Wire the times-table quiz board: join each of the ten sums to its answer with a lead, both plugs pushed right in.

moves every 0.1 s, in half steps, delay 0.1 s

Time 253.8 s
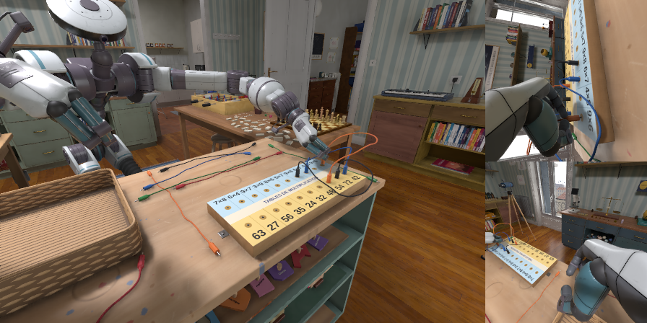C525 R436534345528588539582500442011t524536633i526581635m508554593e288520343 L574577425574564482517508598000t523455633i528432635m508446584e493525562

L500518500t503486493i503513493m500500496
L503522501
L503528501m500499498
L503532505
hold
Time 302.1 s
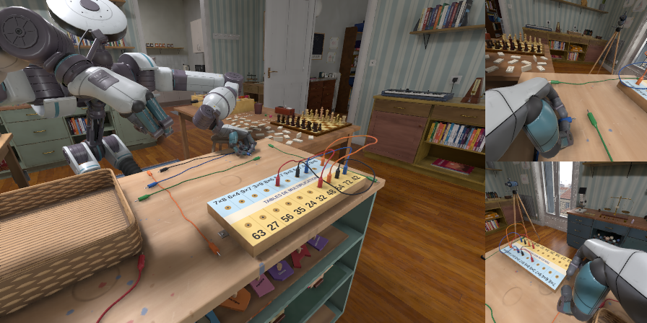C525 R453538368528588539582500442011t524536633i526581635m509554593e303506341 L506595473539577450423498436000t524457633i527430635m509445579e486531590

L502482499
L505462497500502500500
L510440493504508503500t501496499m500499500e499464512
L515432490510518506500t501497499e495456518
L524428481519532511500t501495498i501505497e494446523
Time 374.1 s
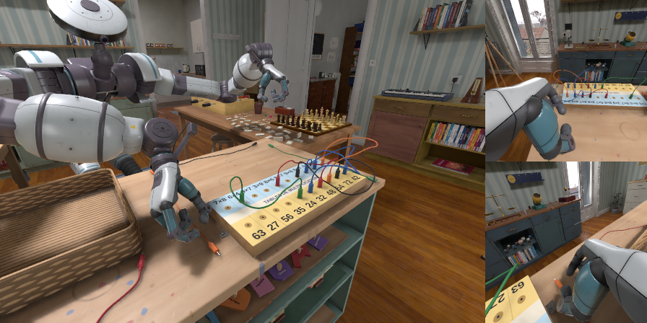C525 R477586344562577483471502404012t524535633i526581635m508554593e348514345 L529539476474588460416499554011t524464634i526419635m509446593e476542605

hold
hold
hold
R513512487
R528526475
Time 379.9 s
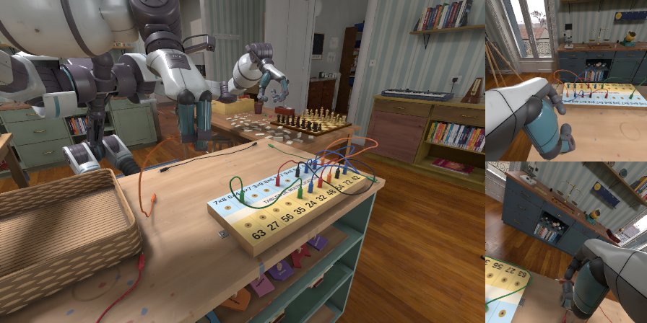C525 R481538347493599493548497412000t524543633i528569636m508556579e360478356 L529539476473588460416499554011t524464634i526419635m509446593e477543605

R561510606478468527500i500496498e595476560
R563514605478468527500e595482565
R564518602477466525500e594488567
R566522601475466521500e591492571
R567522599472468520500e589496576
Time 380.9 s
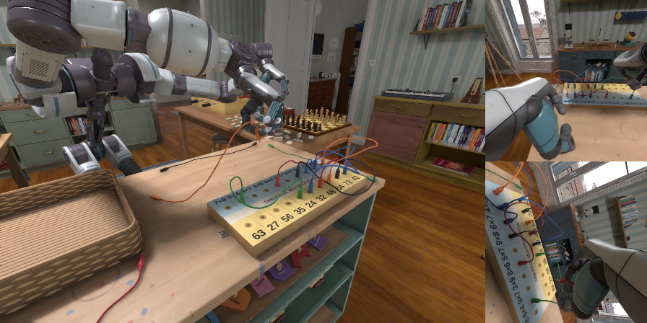C525 R513549394474576440589494454000t524543633i527569635m508556579e405480391 L529539476474588460416499554011t524464634i526419635m509446593e476543605

R561576555474474506500t502508497i502492495e558542563
R544592530484482504500i502491495e547550546
R529598508t502508497e530574512
R513590496t501509497i501490495e519582493
R507574492
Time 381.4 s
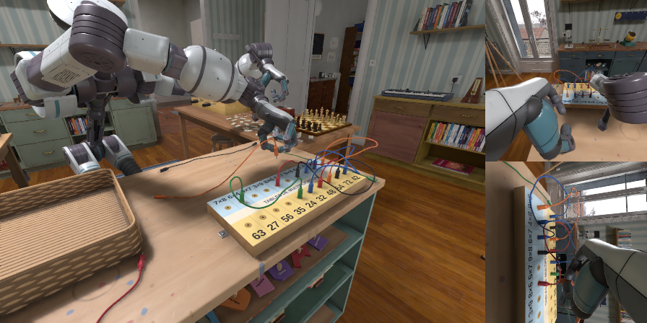C525 R526568403481564426595493469000t524543633i528569635m508556579e416495400 L529539476474588460416499554011t524464634i526419635m509446593e476543605

R512546492499500498500
R523522488t501507497i502493496e511532508
R531508487t501505498i501494497e505540502
R532508484e506550499
R522506487e504538498
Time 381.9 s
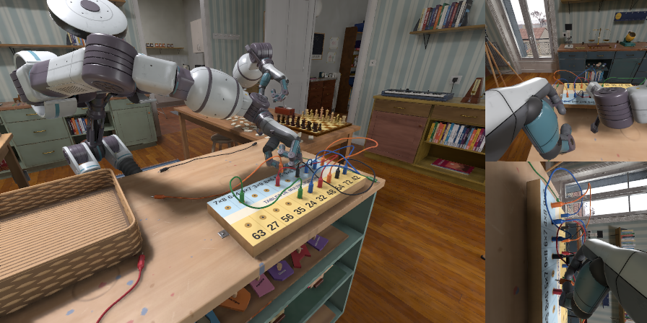C525 R531577400481564426595492469000t524543633i527569636m508556579e418506401 L529539476474588460416499554011t524464634i526419635m509446593e476543605

hold
hold
R500498500
hold
hold
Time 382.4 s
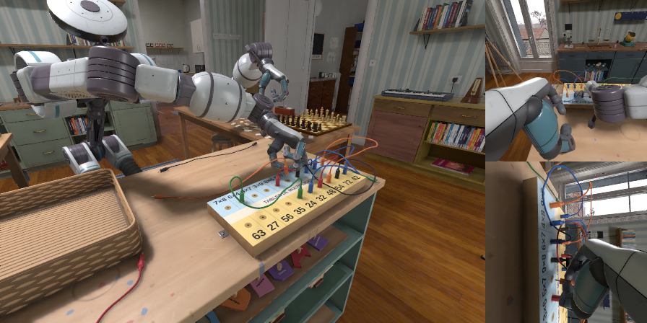C525 R533577399481564426595492469000t524543633i527569636m508556579e418508401 L528539476474588460416499554011t524464634i526419635m509446593e477543605

hold
hold
hold
R500500500501500502500
R504504498501500506500e501514502
R506508495503500510500e504524504
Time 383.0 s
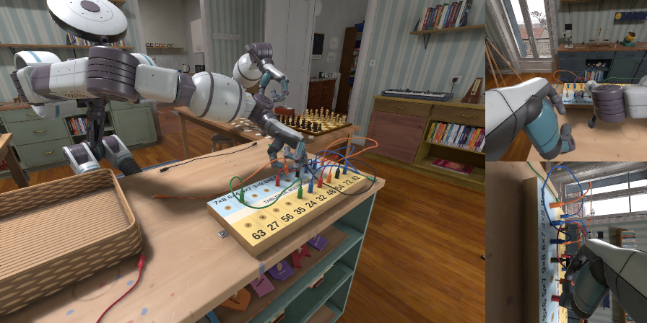C525 R533577399481564426595493470000t524543633i527569636m508556579e418509401 L528539476474588460416499554011t524464634i526419635m509446593e477543605

R508512494504500512500e505528506
R506512495504500512500e503526505
R504512496e504526504
R503510496e503526501
R503512501e500524500
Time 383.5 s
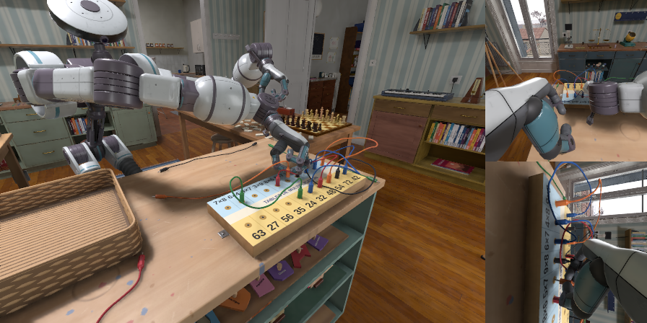C525 R534580398476565427595501469000t524543633i527569636m508556579e419516402 L528539476474588460416499554011t524464634i526419635m509446593e477543605

R503510505t501506497i502493496e501520502
Rt501507497i502492496
R501506502501500502500t502509496i502491495
R500500500500500500500i501489494
R500502500t502510496
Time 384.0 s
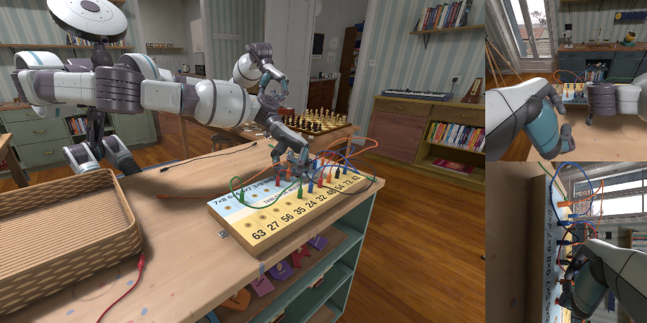C525 R534581398476565428595501469000t524544633i528570636m508556579e419518402 L528539476474588460416499554011t524464634i526419635m509446593e477543605

Ri502489494
hold
R500502500
hold
R500504500499500503500
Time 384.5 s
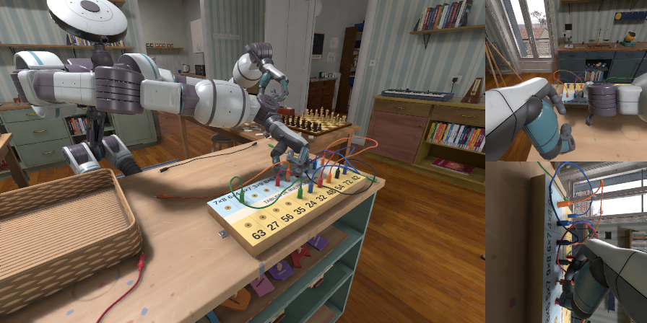C525 R534581398476565428595500469000t524544633i527569636m508556579e419518402 L528539476474588460416499554011t524464634i526419635m509446593e477543605

R500508500
R500514500e497518499
R499518498e498532496
R499520498e496530496
R499516498e496518497
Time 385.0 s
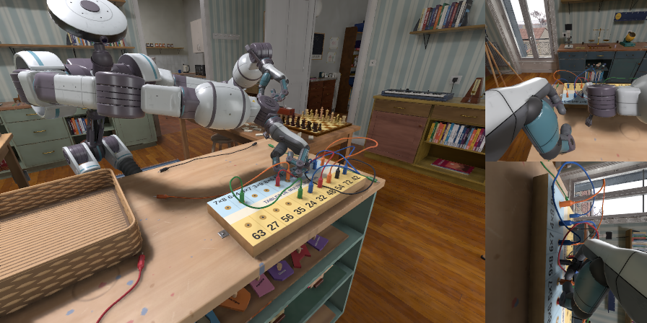C525 R534582398476564427595501469000t523544633i527570636m508556579e419522402 L528539476474588460416499554011t524464634i526419635m509446593e477543605

hold
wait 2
R499508498t502509496i502491494m500500501
R499502498t502503498i501498497m500499506e499512498
R498496496t501498500i500504499m500498512e495516494
R498490492t500497500i499506499m500499511e490514489
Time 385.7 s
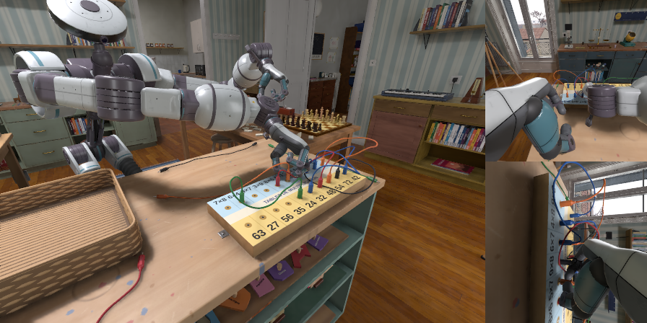C525 R534582398476564427595501469000t524544633i527570636m508555582e418524401 L528539476474588460416499554011t524464634i526419635m509446593e476543605

R497482490t500496501i499507500m500500509
R497482490i499506500m500500503
R497486495500500500500i500502500m500500502
R499496498
Ri500499500
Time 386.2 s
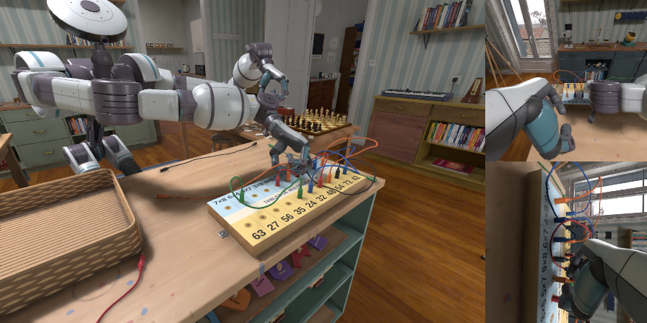C525 R534578396476564427595501470006t524540633i526578635m508554593e417524399 L528539476474588460416499554011t524464634i526419635m509446593e477543605

Rt500501500
hold
Rt500504500i500497501
Rt500505500i500496501
R500502500i501495500
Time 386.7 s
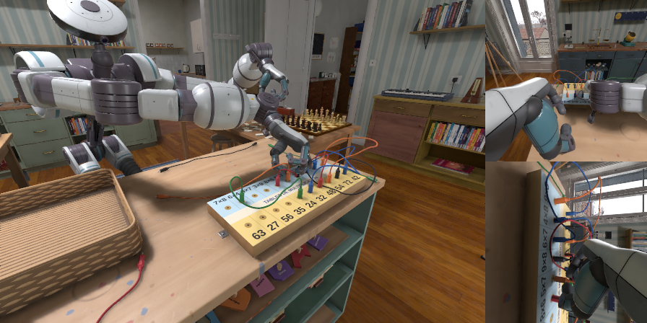C525 R534579396476564427595501469002t524543633i526575636m508554593e418524399 L529539476474588460416499554011t524464634i526419635m509446593e477543605

Rt500503500i501494500
Rt500498500i501494500
Rt500501499i500497499
Rt501507497i501493496m500500497
Rt502514494i502489493m500499496
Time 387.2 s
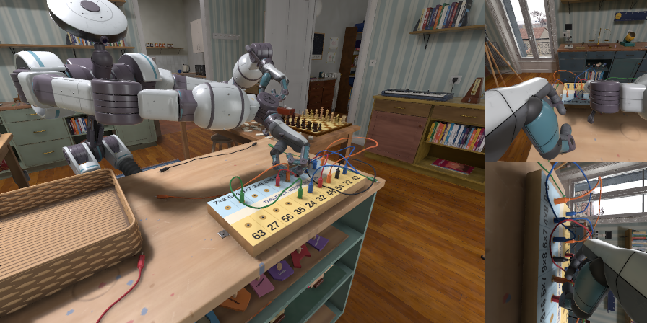C525 R534579396476564427595501469000t524544633i527570635m508554592e418524399 L529539476474588460416499554011t524464634i526419635m509446593e477543605

Rt502514493i502488493
R500502500t502513493m500500496
R500506500t502513493m500500496
R499508498i502488493m500500496
R499514498t503514493i503487493m500500496
